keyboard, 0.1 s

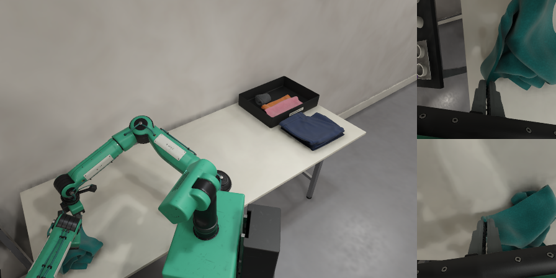R -602 1067 746, -10 100 1, 65 7 -76, 4. L -612 1060 571, -45 89 -1, 86 44 28, 3. Base. Camera 2039, -2 65 76, 100 3 0

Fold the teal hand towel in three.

R> d2 r8 w1 q2 j1 x1 L> r7 w1 e1 l1 z2
